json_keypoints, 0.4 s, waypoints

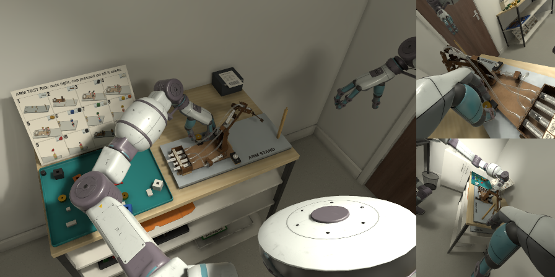R 805 -450 222, 0 1 -100, 9 100 1, 119, tips 21 -14 152, 30 130 154, 6 130 155. L 827 156 61, 0 0 -100, 5 100 0, 24, tips 30 -33 153, 33 -77 153, 8 -79 153. Base. Camera -36 240 1015, 66 -9 -75, -10 -99 4
{"right": {"points": [804.4, -450.4, 342.0, 798.5, -518.8, 221.5, 810.8, -380.3, 222.5], "thumb": [21.3, -13.6, 151.9], "index": [29.9, 129.6, 153.6], "middle": [5.8, 130.3, 154.5]}, "left": {"points": [827.2, 155.9, 180.7, 828.4, 178.3, 60.7, 826.0, 134.2, 60.6], "thumb": [29.6, -33.4, 153.1], "index": [32.7, -76.7, 153.0], "middle": [7.8, -79.3, 153.2]}, "base": [0.0, 0.0, 0.000]}

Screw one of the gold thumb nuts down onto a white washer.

{"right": {"points": [804.4, -450.1, 342.2, 798.4, -518.6, 221.8, 810.8, -380.1, 222.7], "thumb": [21.2, -13.5, 151.9], "index": [30.0, 129.5, 153.6], "middle": [5.7, 130.2, 154.5]}, "left": {"points": [830.2, 157.2, 181.2, 825.2, 170.6, 61.1, 835.0, 142.3, 61.3], "thumb": [27.1, -38.7, 151.9], "index": [32.7, -76.8, 153.0]}, "base": [-0.1, 0.1, 0.000]}
